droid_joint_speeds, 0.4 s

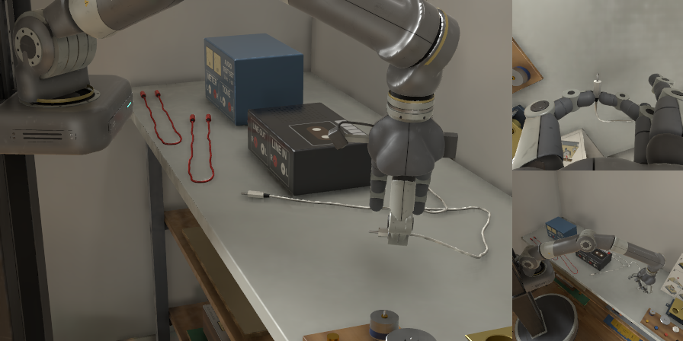R joints 30 59 -13 47 -15 95 -155, 653 -408 75, -3 8 -100, 7 99 7, 5, tips 0 -17 157, 30 96 176, 0 12 160, -30 96 176. Torso joints 715. Base. Camera 548 -1497 571, -8 93 -35, 100 8 -1

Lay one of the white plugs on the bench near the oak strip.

[0.03, 0.26, 0.04, -0.17, -0.02, 0.02, -0.01, 1.00, 0.000, 0.000, 0.000, 0.000, 0.000, 0.000, 0.000, 0.000, 0.000, 0.000, 0.000, 0.000, 0.000, 0.000, 0.000, 0.000]
